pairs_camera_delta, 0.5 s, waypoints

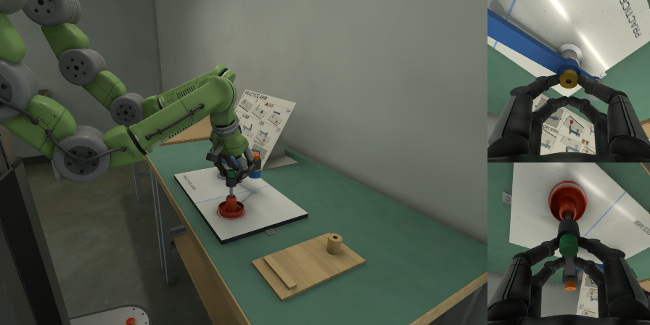R -18 29 807, 17 74 65, -86 -21 46, 19, tips 18 -17 147, 18 18 147, -18 15 146, -18 -14 146. L -60 -53 1026, 4 84 55, -95 -13 28, 23, tips 19 19 146, 18 -20 146, -18 -6 142, -18 6 142. Base. Camera 461, 2 -93 -38

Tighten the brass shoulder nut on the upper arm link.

R: position x=+0 y=-1 z=-1 rotation rx=+0.3 ry=+0.2 rz=+0.0 grip=-15 thumb thumb_x=+0 thumb_y=+28 thumb_z=-14 index index_x=+0 index_y=-41 index_z=-23 middle middle_x=+0 middle_y=-35 middle_z=-21 ring ring_x=+0 ring_y=+34 ring_z=-21 | L: position x=+10 y=+6 z=-13 rotation rx=-1.2 ry=+60.9 rz=+24.5 grip=-15 thumb thumb_x=+0 thumb_y=-9 thumb_z=-3 index index_x=+0 index_y=+16 index_z=-6 middle middle_x=+0 middle_y=+2 middle_z=-1 ring ring_x=+0 ring_y=-2 ring_z=-1 | base forward=+0 left=+0 turn_left=+0.0
